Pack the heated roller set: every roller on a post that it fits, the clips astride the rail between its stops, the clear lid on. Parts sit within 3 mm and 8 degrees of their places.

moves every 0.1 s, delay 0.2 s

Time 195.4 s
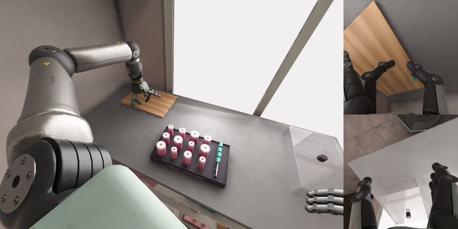C543 R615609261500600499424500565126t500425645i523574647m500574647r477574647e629516192 L453627412503600509415507449025t500522645i523397629m500480646r477399631e418541343 E540544

L470503515497496499500
L482501509499497500500
L492499503
hold
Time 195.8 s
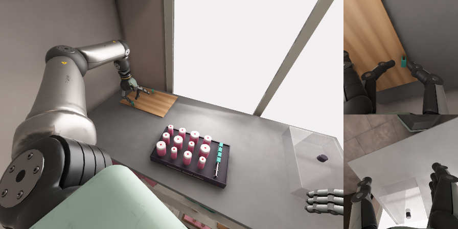C544 R615609261500600499424500565126t500425645i523574647m500574647r477574647e629516192 L439629419504600502419505442025t500522645i523397629m500480646r477399631e424541346 E540544

hold
hold
hold
L501498498
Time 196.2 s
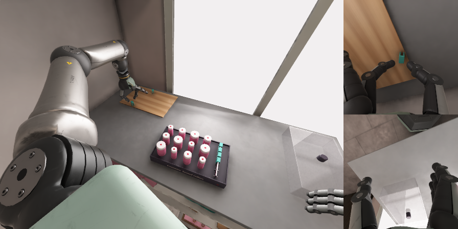C544 R615609261500600499424500565126t500425645i523574647m500574647r477574647e629516192 L437629421504600503420504441025t500522645i523397629m500480646r477399631e426542347 E540544

hold
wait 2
L500504498
L500510498500501500500
L500513498
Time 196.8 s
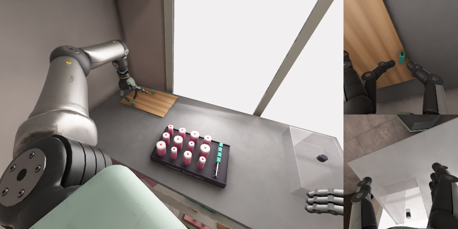C544 R615609261500600499424500565126t500425645i523574647m500574647r477574647e629516192 L437629421504600503420504441025t500522645i523397629m500480646r477399631e426542347 E540544

L500512498t500499500m500501500r500498498
L500508498t500495500m500504500
L500504498
L500501499m500504500
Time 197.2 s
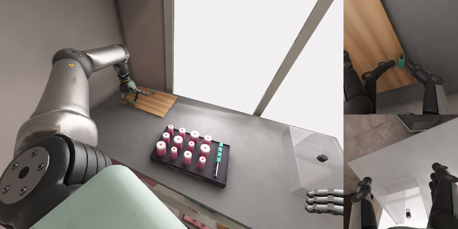C544 R615609261500600499424500565126t500425645i523574647m500574647r477574647e629516192 L437635420504600502419504441024t500522645i523397629m500480646r477399631e426544347 E540544

Lt500495500m500504500
Lt500495500m500504500
Lm500504500
Lt500495500m500504500
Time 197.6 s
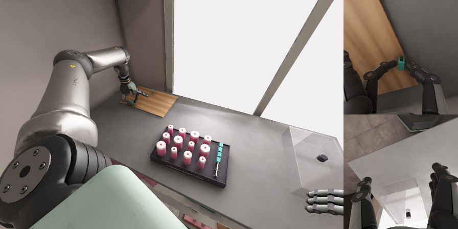C544 R615609261500600499424500565126t500425645i523574647m500574647r477574647e629516192 L437636421504600502419504441015t500518645i523397629m500484646r477400631e426545347 E540544

Lt500498499m500504499r500498498
L500499498t500493497i500504504m500512495r500501500
Lt500488494i500506505m500520490r500503503
Lt500486493i500506505m500521489r500506505
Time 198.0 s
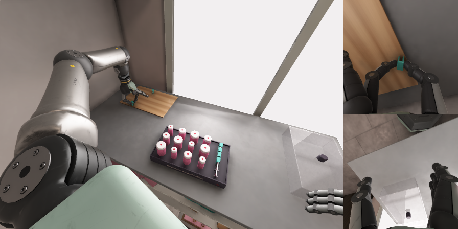C544 R615609261500600499424500565126t500425645i523574647m500574647r477574647e629516192 L437636421504600502419504441010t500514645i523397629m500486647r477400632e426545347 E540544

Lt500486494i500506505m500521490r500506504
Li500506505r500506504
Li500506505r500505503
Li500506505r500507504
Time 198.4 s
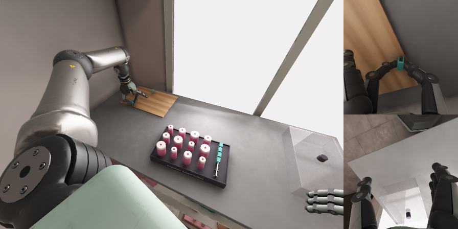C544 R615609261500600499424500565126t500425645i523574647m500574647r477574647e629516192 L437636421504600502419504441008t500513644i523404635m500488646r477407637e426545347 E540544

L500497498
L502490498r500507504
L508484496r500506503
L525483491500502500500
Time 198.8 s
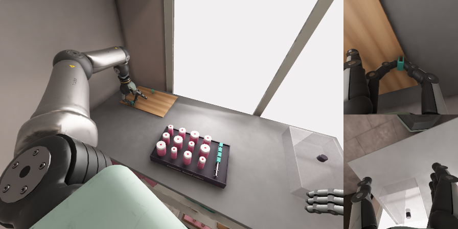C544 R615609261500600499424500565126t500425645i523574647m500574647r477574647e629516192 L437636420504600502419504441008t500513644i523410639m500488646r477413641e426545347 E540544

L541485485499505501500i500499499r500504502
L550488482499507502500r500504502
L552490481499508502500
L551491480499508502500
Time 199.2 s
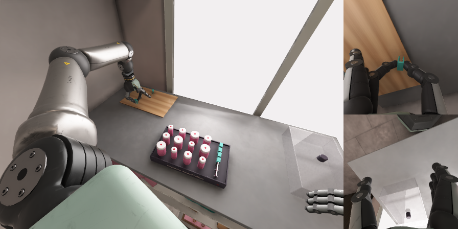C544 R615609261500600499424500565126t500425645i523574647m500574647r477574647e629516192 L447630417503600502417504444008t500513644i523413641m500488646r477419644e426542347 E540544

L550491479498508502500
L550490478498509502500
L551490476498509502500e526490506
L549490474498509501500e527488505
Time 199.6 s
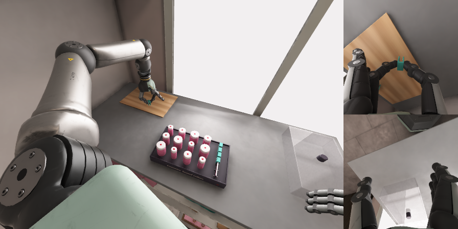C544 R615609261500600499424500565126t500425645i523574647m500574647r477574647e628516192 L469626409500600500411500455008t500513644i523415643m500488646r477422645e431539349 E540544

L549490472498510501500e530485504
L547490470498511502500e532485503
L545490469498511502500e532483501
L543491465498511502500e532482499
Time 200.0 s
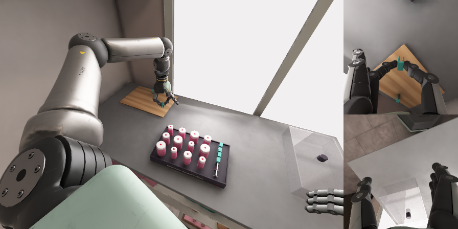C544 R615609261500600499424500565126t500425645i523574647m500574647r477574647e628516192 L491622399497600498405496468008t500513644i523415643m500488646r477422645e442533351 E540544

L540490464497511502500e529486498
L538490461497511501500e530486497
L538490458497511501500e531484495
L534490457497511502500e530485494
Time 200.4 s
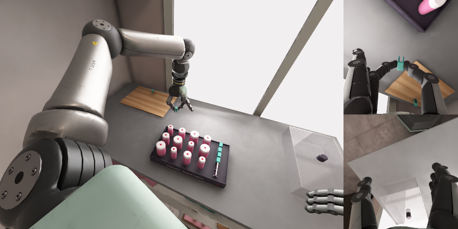C543 R614609261500600499424500565126t500425645i523574647m500574647r477574647e628516192 L509618385492600496402492484008t500513644i523415643m500488646r477422645e454526351 E540544

L532490455497511502500e529489494
L530491454497510501500e527485491
L527491452497510501500e527485490
L525490451497510501500e526489491
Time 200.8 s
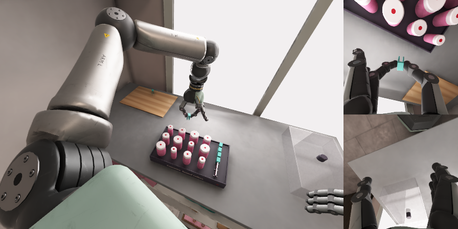C543 R614609261500600499424500565126t500425645i523574647m500574647r477574647e628516192 L526614364488599493401488503008t500513644i523415643m500488646r477422645e469518347 E540544

L523490450496509501500e525493492
L521491450496509501500e525490489
L521492449497509501500e527486485
L519495449497508501500e526490486
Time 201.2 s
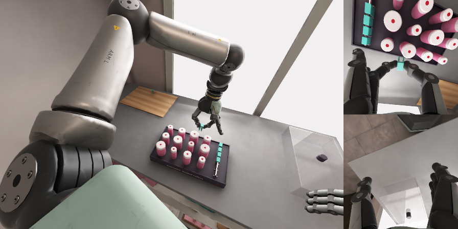C543 R614609261500600499424500565126t500425645i523574647m500574647r477574647e628516192 L536611346486599491402487516008t500513644i523415643m500488646r477422645e477514344 E540544

L518499448497508501500
L516511452497508500500
L514522458497507500500
L508526474497505500500
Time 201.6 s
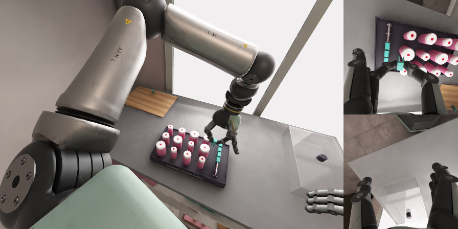C543 R614609261500600500424500565126t500425645i523574647m500574647r477574647e628516192 L546609321482598489406486531008t500513644i523415643m500488646r477422645e491511338 E540544

L503524487498503500500
L500514496
L498504500
hold
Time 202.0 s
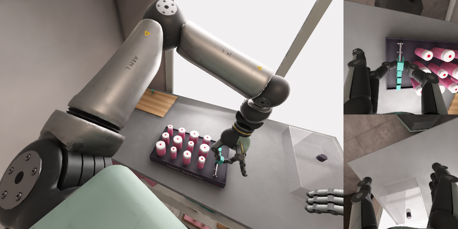C543 R614609261500600500424500565126t500425645i523574647m500574647r477574647e628516192 L549619312481597488408487538008t500513644i523415643m500488646r477422645e497517338 E540544

L498499500
hold
hold
L498500501
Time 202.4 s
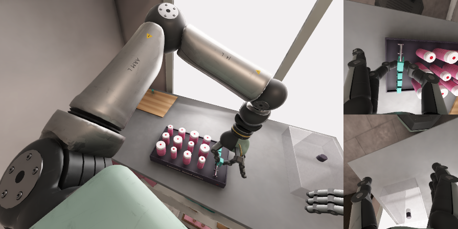C543 R614609261500600500424500565126t500425645i523574647m500574647r477574647e628516192 L549620311481597488408487538008t500513644i523415643m500488646r477422645e497518338 E540544

hold
hold
L498499500500501500500
hold
L499500500
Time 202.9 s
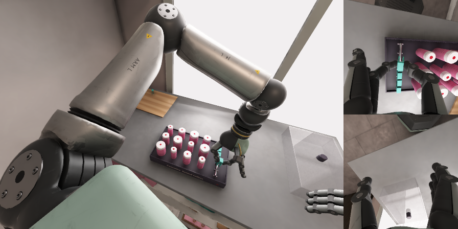C543 R614609261500600500424500565126t500425645i523574647m500574647r477574647e628516192 L549620312481597488408487538008t500513644i523415643m500488646r477422645e497518338 E540544

L499501500500500499500
L498503499500501498500e498500501
L498505498500501498500e499501501
L498507499e501504502
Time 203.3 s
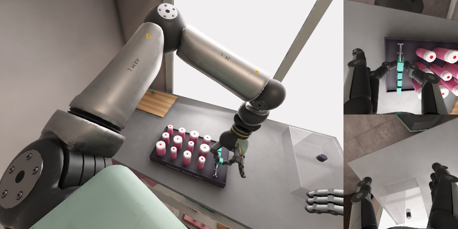C543 R614609261500600500424500565126t500425645i523574647m500574647r477574647e628516192 L549621312482598488409488539008t500513644i523415643m500488646r477422645e497518338 E540544

L498509500e502506502
L499510500
L499508501
L500505502
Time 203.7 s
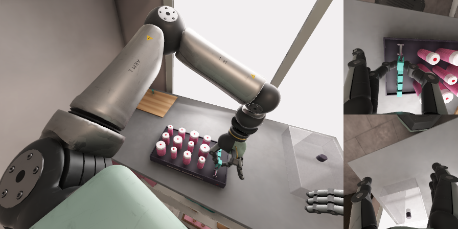C543 R614609261500600499424500565126t500425645i523574647m500574647r477574647e628516192 L548625312483598488409489539008t500513644i523415643m500488646r477422645e497519339 E540544

L500503503500500499500
L499503502
L498504500503500498500
L496506496509500496500
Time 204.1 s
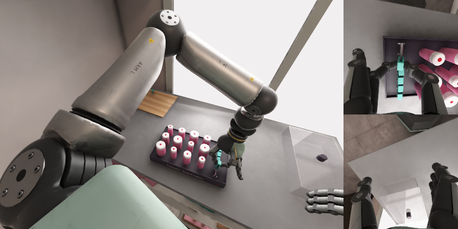C543 R614609261500600500424500565126t500425645i523574647m500574647r477574647e628516192 L549627313483598488409489539007t500513644i523415643m500488646r477422645e497521340 E540544

L496506495512500495500t500493498i500498499m500511496
L497504495511500496500t500499500i500499500m500500501
L497502497508500497500t500501500m500499500
hold
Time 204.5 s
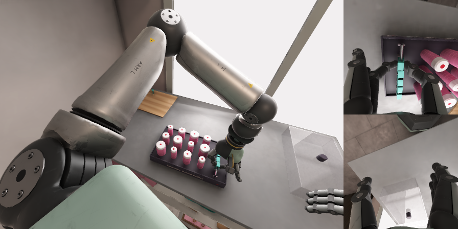C543 R614609261500600500424500565126t500425645i523574647m500574647r477574647e628516192 L548629312488599500408489538008t500514645i523415643m500488646r477422645e498520339 E540544

Lt500501499m500499499
Lt500501499r500498499
Lt500504500i500497499m500496500r500496498
L499500499t500504500m500496500
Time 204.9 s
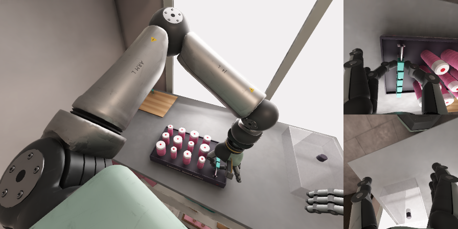C543 R614609261500600500424500565126t500425645i523574647m500574647r477574647e628516192 L548630311490599505408489537012t500516644i523415642m500485646r477422645e499519338 E540544

Li500496497r500494497
Li500493495r500487493
Lt500497501i500484488m500502501r500479486
Lm500503501
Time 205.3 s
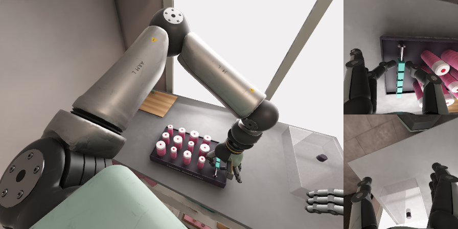C543 R614609261500600500424500565126t500425645i523574647m500574647r477574647e628516192 L548630311490599505408489537019t500519645i523413641m500482646r477417643e500519338 E540544

Lt500496500
Lt500494500m500505500
Lt500494500m500505500
Lt500499500m500505500
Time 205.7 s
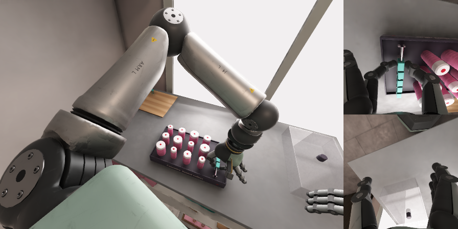C543 R614609261500600500424500565126t500425645i523574647m500574647r477574647e628516192 L548630311490599505408489537013t500516645i523400631m500485647r477399631e500519338 E540544

L499499500t500497499m500504499
Lt500492496i500501500m500512495r500501500
Lt500486493i500504503m500519490r500504503
Lt500484493i500506505m500522489r500507506
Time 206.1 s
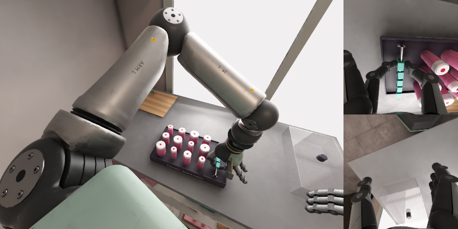C543 R614609261500600500424500565126t500425645i523574647m500574647r477574647e628516192 L548630311490599505408489537010t500515646i523399631m500487647r477399631e499519338 E540544

Li500506504m500522489r500506505
Li500504503r500504503
Li500503502r500504503
Li500501501
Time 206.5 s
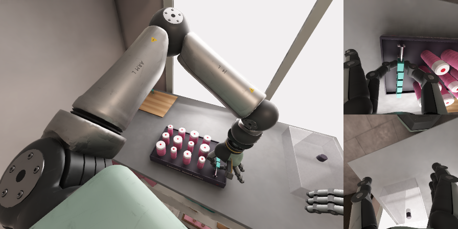C543 R614609261500600500424500565126t500425645i523574647m500574647r477574647e628516192 L548630311490599505408489537008t500513645i523410639m500488646r477407637e499519338 E540544

hold
L499496500
L499490500
L499484500498500501500
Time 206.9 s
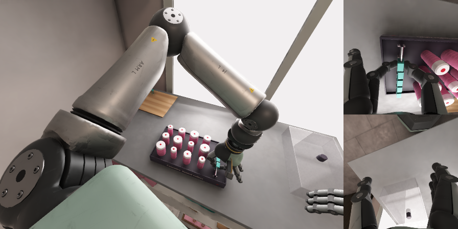C543 R614609261500600500424500565126t500425645i523574647m500574647r477574647e628516192 L548630311490599505408489537008t500513645i523411640m500488646r477410640e499519338 E540544

L500482501494500503500e493491500
L501483502490500504500
L502487502488500504500
L501493502490501504500
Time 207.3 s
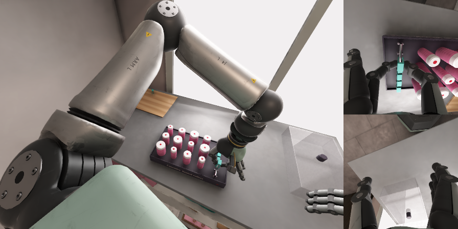C543 R614609261500600500424500565126t500425645i523574647m500574647r477574647e628516192 L548623311488599499408489538007t500513645i523411640m500488646r477410640e497517338 E540544

L500497501495501502500
hold
hold
hold
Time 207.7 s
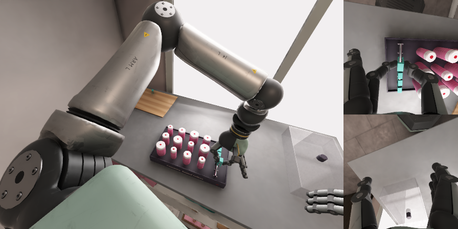C543 R614609261500600499424500565126t500425645i523574647m500574647r477574647e628516192 L549621312483598488409489540007t500513645i523411640m500488646r477410640e495517338 E540544

hold
L498500500
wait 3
L499501499501500501500
L499502499502501502500
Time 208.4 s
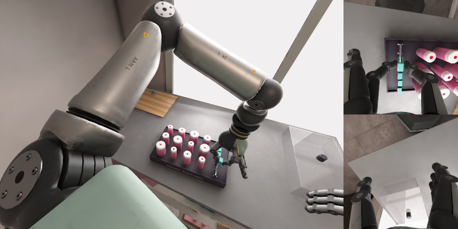C543 R614609261500600500424500565126t500425645i523574647m500574647r477574647e628516192 L548621312483598488409489540007t500513645i523411640m500488646r477410640e495517339 E540544

L499503499502501503500
L499503498502501503500
L499506498
L498508499
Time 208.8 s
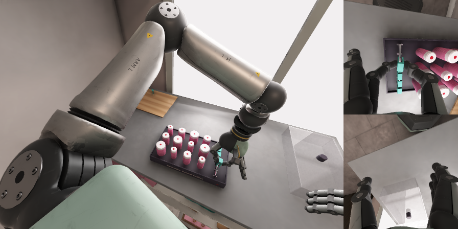C543 R614609261500600500424500565126t500425645i523574647m500574647r477574647e628516192 L548622311480597490410485541007t500513645i523411640m500488646r477410640e499517337 E540544

L498509501
L499508501
L499507502
L500504503
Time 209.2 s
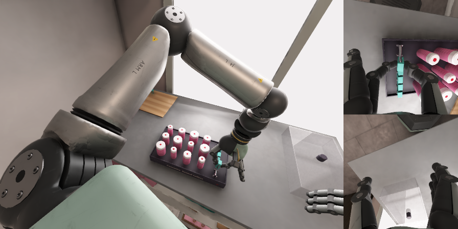C543 R614609261500600500424500565126t500425645i523574647m500574647r477574647e628516192 L548626311479597491410484541007t500513645i523411640m500488646r477410640e501520337 E540544

L499503502
L498503501501500499500
L497505498506500497500
L496506495511499495500t500489495m500517492r500501500
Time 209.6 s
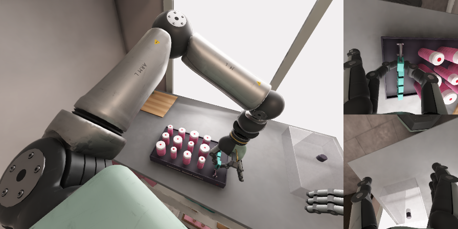C543 R614609261500600500424500565126t500425645i523574647m500574647r477574647e628516192 L548628312479597491410484541007t500513645i523411640m500488646r477410640e501521337 E540544

L496505495512499495500t500496499m500506498r500501500e508494492
L497504496510500497500t500501500m500500501r500499500e509495492
Lm500499500r500500501e506500496
L498500499502500499500r500502501
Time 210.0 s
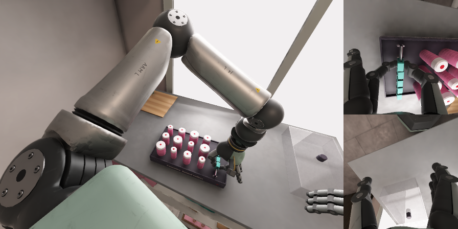C543 R614609261500600500424500565126t500425645i523574647m500574647r477574647e628516192 L548630311485599505409484538009t500514645i523411640m500487646r477412640e503519335 E540544

Lt500501499m500499499r500501501
Lt500503500m500497500r500499500
Lt500506500i500496497m500495500r500494496
Li500493495m500495500r500488492
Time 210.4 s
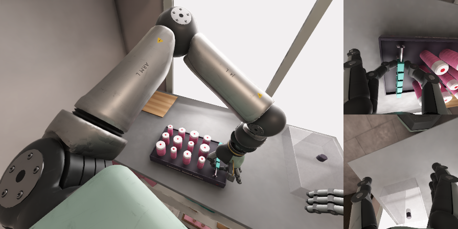C543 R614609261500600500424500565126t500425645i523574647m500574647r477574647e628516192 L547630311486599509409484537012t500515645i523411640m500485646r477414642e503519335 E540544

Li500490492m500497500r500491494
Li500490492m500499500
L498493500i500495496r500493494
L498483500500501500500i500494495r500496497
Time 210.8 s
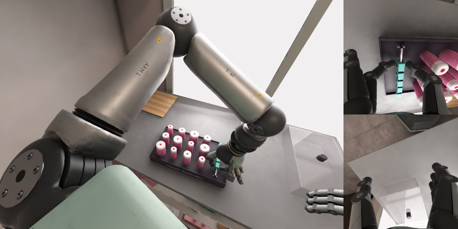C543 R614609261500600500424500565126t500425645i523574647m500574647r477574647e628516192 L547630311486599509409484537022t500521645i523404635m500481647r477404635e503519335 E540544

L497468503499505500500
L495457507498511500500t500501500m500499500r500496496e479471496
L490456516498515500500r500496496
L485462525497517500500r500497497
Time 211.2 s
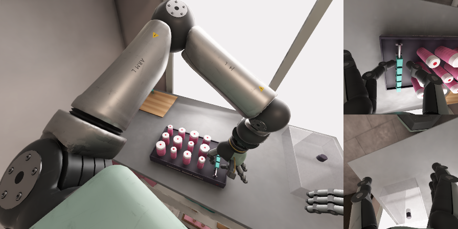C543 R614609261500600500424500565126t500425645i523574647m500574647r477574647e628516192 L547620312486599508411484542022t500521645i523398630m500481647r477401632e497511334 E540544

L481475533496518501500
L478487538497518501500
L477498540497517501500e472498508
L477503538497518501500
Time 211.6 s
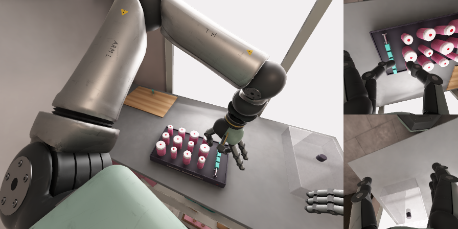C543 R614609261500600500424500565126t500425645i523574647m500574647r477574647e628516192 L542607321488599507423486562024t500522645i523398629m500480647r477398629e486505336 E540544

L478504537498518501500
L479504535498518502500
L480504535498518502500
L481504535498518502500
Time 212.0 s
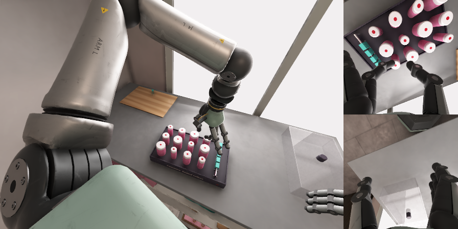C543 R615609261500600500424500565126t500425645i523574647m500574647r477574647e628516192 L532608338488599505442489581024t500522645i523398629m500480647r477398629e473505339 E540544

L480504535498518502500
L480504534498518502500e490510507
L480504533499518503500
L480505533499518503500
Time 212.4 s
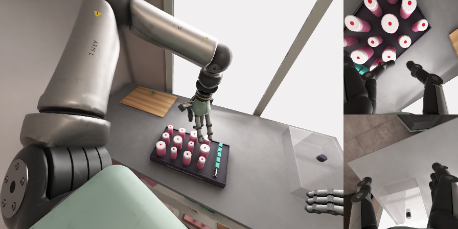C543 R615609261500600500424500565126t500425645i523574647m500574647r477574647e628516192 L524610353486599504466491594024t500522645i523398629m500480647r477398629e467506341 E540544

L481504533499518503500
L482504532499518503500e496511506
L482504531499518503500e496512506
L481504531499517503500
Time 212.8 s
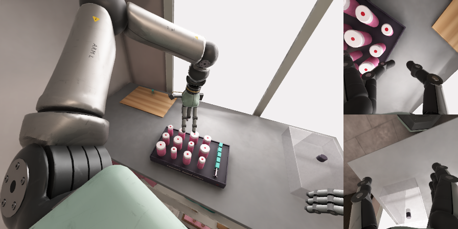C543 R615609261500600500424500565126t500425645i523574647m500574647r477574647e628516192 L515612368484598506493493599024t500522645i523398629m500480647r477398629e463509343 E540544

L481503533500518503500e498509505
L481504532500518503500e498511506
L481505532500518504500e500511505
L481504533501518504500e500513506
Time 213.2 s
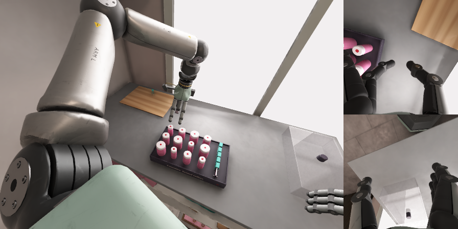C543 R615609261500600500424500565126t500425645i523574647m500574647r477574647e628516192 L508614382481598508519495598024t500522645i523398629m500480647r477398629e461513345 E540544

L481503532501517503500e498511505
L481503532501517503500e498511505
L481504532501518503500e497514506
L481504532501518503500e495517507
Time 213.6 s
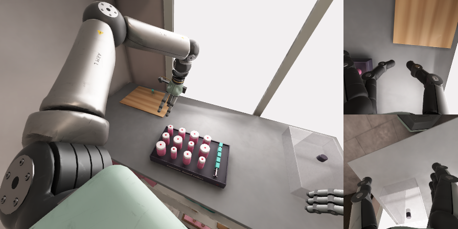C544 R614609261500600499424500565126t500425645i523574647m500574647r477574647e628516192 L499616396479597513544497590024t500522645i523398629m500480647r477398629e459518347 E540544

L481504533501517503500e496517506
L480504534502517503500e497517506
L479504534502518503500e495519506
L479504534503518503500e493518505
